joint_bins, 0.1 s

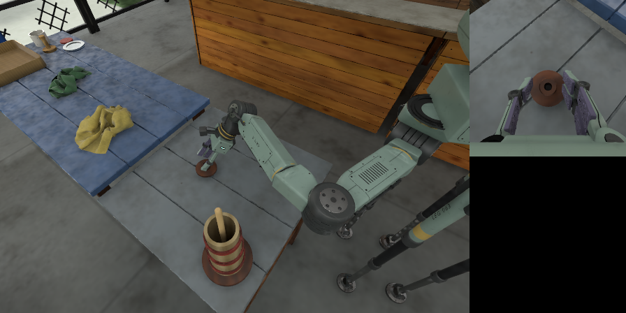R joints -55 91 86 106 122 83 -73, 844 73 64, 53 22 -82, 37 -93 -1, 54. Torso joints 558. Base. Camera 583 559 736, 18 -61 -77, -97 -25 -4

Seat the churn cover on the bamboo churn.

128 127 130 128 130 127 127 116 128 128 128 128
